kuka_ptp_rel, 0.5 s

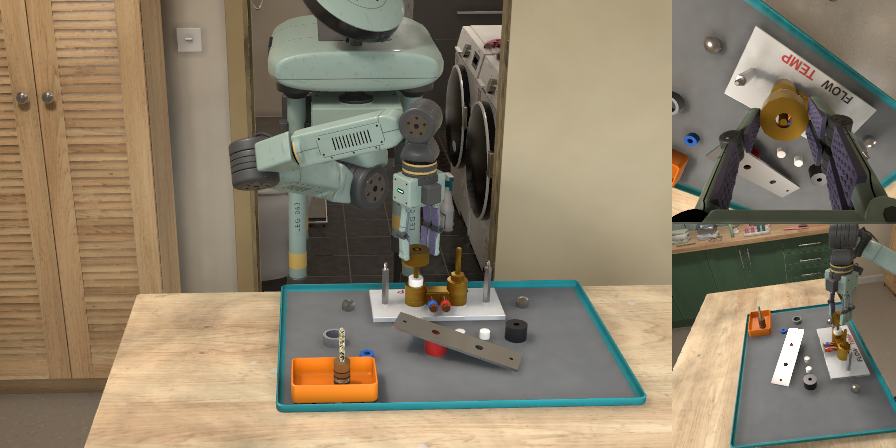R joints 45 110 -63 107 -62 108 -141, 624 94 134, 0 0 -100, -53 85 0, 47. Torso joints 580. Base. Camera 2307 -104 879, -92 2 -38, 3 100 0

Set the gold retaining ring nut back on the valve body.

PTP_REL {A1 0.84, A2 -3.79, A3 -3.63, A4 4.84, A5 -3.91, A6 -3.43, A7 1.19}
GRIP(37.9)
